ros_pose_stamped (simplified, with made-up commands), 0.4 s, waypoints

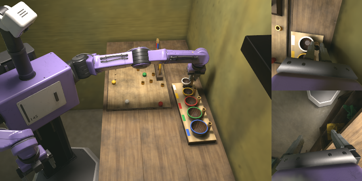R 355 -161 182, 0 0 -100, 0 100 0, 94. L 372 789 98, -20 17 -96, 65 76 0, 19. Base. Camera 930 -194 1058, -52 49 -70, 68 73 0
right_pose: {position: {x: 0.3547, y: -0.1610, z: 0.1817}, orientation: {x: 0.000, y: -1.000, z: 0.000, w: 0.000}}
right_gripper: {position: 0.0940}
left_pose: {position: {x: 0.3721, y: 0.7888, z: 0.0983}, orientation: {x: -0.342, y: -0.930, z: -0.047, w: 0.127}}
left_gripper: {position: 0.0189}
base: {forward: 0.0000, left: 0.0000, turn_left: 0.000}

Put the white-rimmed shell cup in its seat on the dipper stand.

right_pose: {position: {x: 0.3547, y: -0.1611, z: 0.1817}, orientation: {x: 0.000, y: -1.000, z: 0.000, w: 0.000}}
left_pose: {position: {x: 0.3717, y: 0.7870, z: 0.0794}, orientation: {x: -0.342, y: -0.930, z: -0.047, w: 0.127}}
left_gripper: {position: 0.0000}
